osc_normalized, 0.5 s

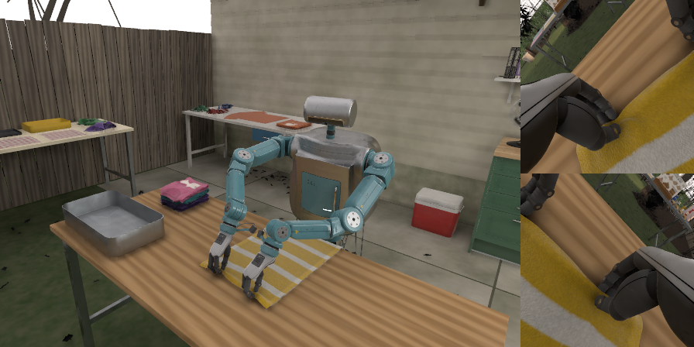R 686 -82 816, -4 0 -100, 100 4 -4, 2, tips 16 40 122, 21 58 124, 4 58 124. L 696 87 816, -3 0 -100, -100 6 3, 9, tips 16 -37 122, 21 -60 124, 4 -63 124. Base. Camera 1403 690 1576, -72 -60 -34, -64 76 2

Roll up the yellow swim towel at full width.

[0.000, 0.000, 0.000, 0.000, 0.000, 0.000, 1.00, 0.000, 0.000, 0.000, 0.000, 0.000, 0.000, 0.000, 0.000, 0.000, -0.007, -0.001, 0.000, 0.000, 0.000, 0.000, 1.00, -0.001, -0.026, -0.001, 0.002, 0.019, -0.003, 0.000, 0.019, 0.000, 0.000, 0.000, 0.000]
